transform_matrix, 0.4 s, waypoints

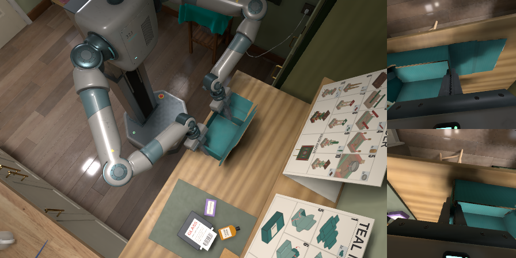R 592 -199 922, 47 -1 -88, 2 100 0, 9. L 599 20 946, 47 -1 -88, 2 100 0, 2. Base. Camera 707 -497 2053, -20 30 -93, 85 52 -1
right matrix: -0.880 0.019 0.475 0.592 0.016 1.000 -0.012 -0.199 -0.475 -0.003 -0.880 0.922; gripper: 0.009
left matrix: -0.883 0.020 0.469 0.599 0.017 1.000 -0.009 0.020 -0.469 0.000 -0.883 0.946; gripper: 0.002
base: 0.000 0.000 0.000

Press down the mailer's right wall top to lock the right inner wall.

right matrix: -0.884 0.008 0.467 0.591 0.004 1.000 -0.009 -0.199 -0.467 -0.006 -0.884 0.917; gripper: 0.007
left matrix: -0.882 0.016 0.472 0.601 0.017 1.000 -0.004 0.020 -0.472 0.005 -0.882 0.928; gripper: 0.000
base: 0.000 0.000 -0.001
